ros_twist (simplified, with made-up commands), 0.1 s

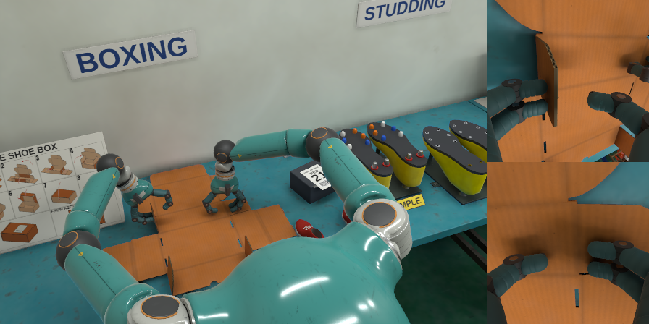R 607 -89 5, 2 11 -99, -15 -98 -11, 39, tips 0 -29 130, 12 27 131, -12 27 131. L 635 110 66, -7 -42 -90, -13 -90 43, 38, tips 0 28 129, 12 -28 131, -12 -28 131. Base. Camera -354 250 949, 74 -32 -59, -44 -90 -6

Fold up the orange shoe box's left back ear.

right_twist: {linear: {x: 0.000, y: 0.000, z: 0.000}, angular: {x: 0.00, y: 0.00, z: 0.00}}
right_gripper: {position: 0.041}
right_thumb: {thumb_x: 0.000, thumb_y: 0.000, thumb_z: 0.000}
right_index: {index_x: 0.000, index_y: 0.000, index_z: 0.000}
right_middle: {middle_x: 0.000, middle_y: 0.000, middle_z: 0.000}
left_twist: {linear: {x: -0.018, y: -0.125, z: -0.032}, angular: {x: -0.10, y: 0.01, z: 0.00}}
left_gripper: {position: 0.037}
left_thumb: {thumb_x: 0.000, thumb_y: 0.000, thumb_z: 0.000}
left_index: {index_x: 0.000, index_y: 0.000, index_z: 0.000}
left_middle: {middle_x: 0.000, middle_y: 0.007, middle_z: -0.010}
cmd_vel: {linear: {x: 0.000, y: 0.000}, angular: {z: 0.00}}
